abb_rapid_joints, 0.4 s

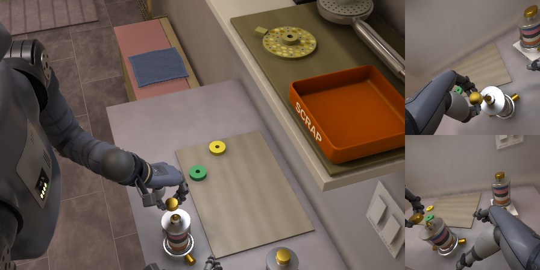R joints -9 28 -30 111 53 -34 26, 375 -19 117, -13 79 -60, 99 16 0, 96, tips 15 -12 123, 21 106 124, 4 106 125, -13 107 122, -28 104 102. L joints 1 20 -47 136 -24 -111 66, 343 129 176, 0 0 -100, -89 -46 0, 23, tips 16 -28 124, 23 -67 125, 6 -65 125, -10 -43 56, -22 -42 51. Torso joints 904. Camera 379 -590 1140, 5 70 -72, 100 -9 -2
T_ROB_R: MoveAbsJ [-8.9,27.9,-29.5,111.1,53.2,-33.7,25.7], vmax, fine, tool0;
T_ROB_R: g_MoveTo 96.0;
T_ROB_R: Set_thumb [15.0,-12.0,123.1];
T_ROB_R: Set_index [21.1,105.6,124.2];
T_ROB_R: Set_middle [3.9,106.3,125.3];
T_ROB_R: Set_ring [-12.5,106.7,121.6];
T_ROB_R: Set_little [-28.1,104.4,102.2];
T_ROB_L: MoveAbsJ [0.9,19.5,-47.1,135.9,-24.1,-111.2,66.4], vmax, fine, tool0;
T_ROB_L: g_MoveTo 23.0;
T_ROB_L: Set_thumb [15.6,-28.2,123.9];
T_ROB_L: Set_index [23.3,-67.2,125.3];
T_ROB_L: Set_middle [6.2,-65.1,125.0];
T_ROB_L: Set_ring [-10.0,-43.2,55.8];
T_ROB_L: Set_little [-21.9,-41.7,51.0];
Set_torso [903.7];

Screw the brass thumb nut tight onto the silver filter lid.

T_ROB_R: MoveAbsJ [-8.7,26.6,-30.7,109.5,54.2,-32.3,24.7], vmax, fine, tool0;
T_ROB_R: g_MoveTo 93.2;
T_ROB_R: Set_thumb [15.0,-7.0,124.1];
T_ROB_R: Set_index [21.1,100.6,125.2];
T_ROB_R: Set_middle [3.9,101.3,125.3];
T_ROB_R: Set_ring [-12.5,101.7,121.6];
T_ROB_R: Set_little [-28.1,101.4,104.2];
T_ROB_L: MoveAbsJ [0.5,16.1,-46.8,134.5,-26.6,-111.1,64.1], vmax, fine, tool0;
T_ROB_L: g_MoveTo 8.1;
T_ROB_L: Set_thumb [16.5,-42.8,119.9];
T_ROB_L: Set_index [22.3,-59.4,123.4];
T_ROB_L: Set_middle [6.1,-58.7,122.8];
T_ROB_L: Set_ring [-10.2,-43.4,55.6];
T_ROB_L: Set_little [-21.2,-40.9,51.7];
Set_torso [902.9];
